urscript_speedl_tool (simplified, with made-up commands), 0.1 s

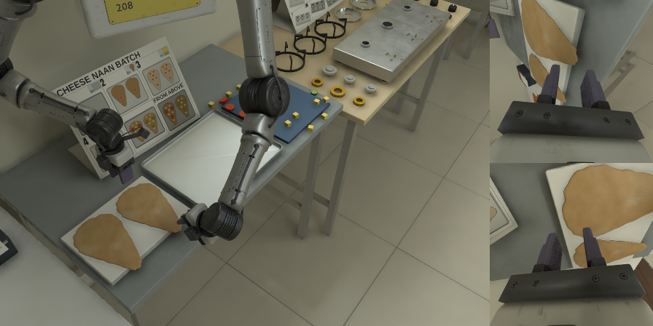R -345 960 870, 7 100 -5, 79 -8 -61, 36. L -142 989 713, -55 71 44, 55 71 -44, 36. Base. Camera 1065, 0 72 69, 100 -1 0

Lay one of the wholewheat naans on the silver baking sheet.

right: speedl(in_tool([0.005, -0.008, 0.004, 0.00, 0.00, 0.00]), a=5)
right: rq_move(158)
left: speedl(in_tool([0.000, 0.000, 0.000, 0.00, 0.00, 0.00]), a=5)
left: rq_move(158)
set_base([0.000, 0.000, 0.00])
